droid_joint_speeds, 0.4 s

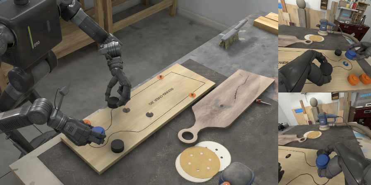R joints 22 51 -11 109 -125 58 -119, 527 -280 91, 26 65 -71, 93 -37 0, 49, tips 15 13 124, 23 78 126, 6 77 125, -9 40 58, -21 40 53. L joints 46 14 -48 102 36 -65 70, 495 -98 94, -6 -70 -71, -100 9 0, 43, tips 15 -15 124, 24 -74 125, 6 -74 125, -9 -40 58, -21 -40 53. Torso joints 321. Base. Camera 1036 -950 977, -34 69 -64, 89 45 0

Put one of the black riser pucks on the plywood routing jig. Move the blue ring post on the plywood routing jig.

[-0.18, -0.03, -0.03, 0.10, -0.11, -0.11, 0.03, 0.64, 0.000, 0.000, 0.000, 0.000, 0.000, 0.000, 0.000, 0.000, 0.000, -0.002, 0.002, -0.002, 0.000, 0.000, 0.000, -0.02, 0.16, 0.09, -0.23, 0.27, 0.23, -0.33, 0.70, 0.000, 0.000, 0.000, 0.000, 0.000, 0.000, 0.000, 0.000, 0.000, -0.002, -0.002, -0.001, 0.000, 0.000, 0.000, 0.000, 0.000, 0.000, 0.000]
